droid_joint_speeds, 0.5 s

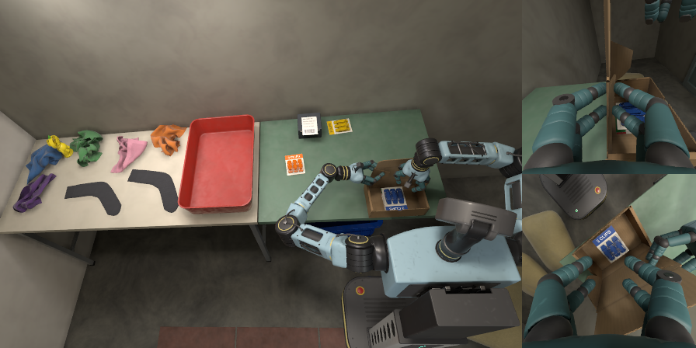R joints 100 19 -77 108 100 -101 37, 386 2 256, 6 2 -100, 59 81 5, 42, tips 19 -30 131, 19 28 131, -19 28 131, -19 -28 131. L joints 44 58 -58 101 144 -49 -3, 482 78 167, 6 -98 -21, -99 -3 -14, 5, tips 19 13 129, 19 -9 129, -19 -9 129, -19 11 129. Torso joints 665. Base. Camera -209 392 1390, 50 13 -85, 1 -99 -15

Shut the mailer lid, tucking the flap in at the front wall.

[0.32, -0.13, -0.10, -0.48, 0.13, 0.00, 0.38, 0.58, 0.000, 0.000, 0.000, 0.000, 0.000, 0.000, 0.000, 0.000, 0.000, 0.000, 0.000, 0.000, 0.00, 0.00, 0.00, 0.00, 0.00, 0.00, 0.00, 1.00, 0.000, 0.004, 0.002, 0.000, -0.005, 0.002, 0.000, -0.007, 0.002, 0.000, 0.005, 0.002, 0.000, 0.000, 0.000, 0.000]
